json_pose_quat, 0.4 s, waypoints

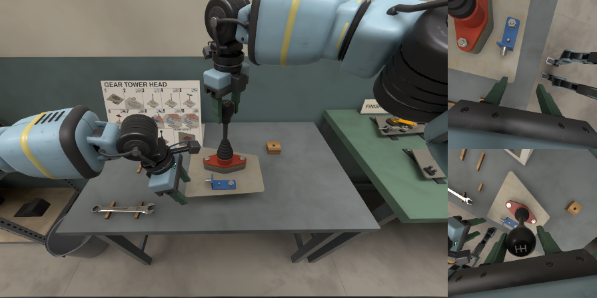R 580 -8 1071, -1 1 -100, 74 -67 -2, 59. L 435 110 915, 2 -26 -96, -100 -5 -1, 60. Base. Head 0 46. Camera 185 0 1336, 70 0 -72, 0 -100 0
{"right": {"position": [0.580, -0.008, 1.071], "rotation": [0.009, -0.915, -0.404, 0.002], "gripper": 0.059}, "left": {"position": [0.435, 0.110, 0.915], "rotation": [0.089, 0.719, -0.682, 0.099], "gripper": 0.060}, "base": [0.000, 0.000, 0.000], "head": [-0.001, 0.799]}

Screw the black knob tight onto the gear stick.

{"right": {"position": [0.581, -0.008, 1.070], "rotation": [0.008, -0.692, -0.722, 0.001]}, "left": {"position": [0.435, 0.111, 0.915]}}
